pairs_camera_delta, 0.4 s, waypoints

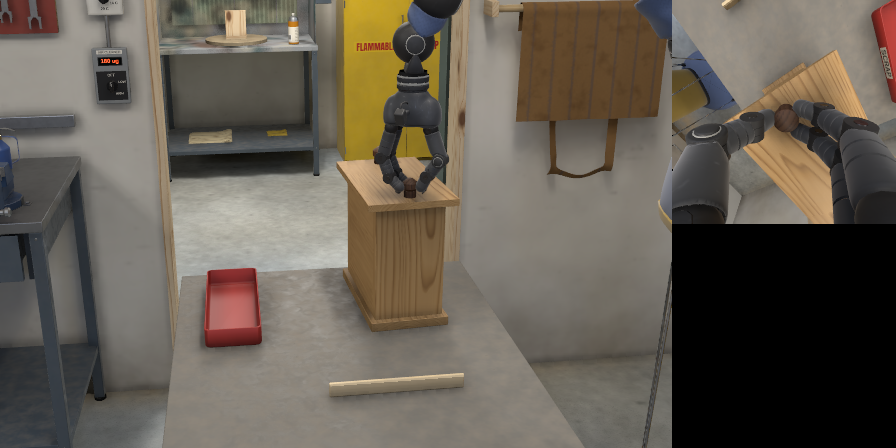R 145 -82 1669, 1 94 33, -90 -13 41, 17, tips 0 -21 176, 15 19 178, -15 19 177. Base. Camera 797, -1 -94 -34

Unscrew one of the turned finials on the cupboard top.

position x=+0 y=+0 z=+0 rotation rx=-0.1 ry=+0.0 rz=+0.0 grip=-15 thumb thumb_x=+0 thumb_y=+21 thumb_z=-10 index index_x=+0 index_y=-18 index_z=-7 middle middle_x=+0 middle_y=-17 middle_z=-7 | base forward=+0 left=+0 turn_left=+0.0
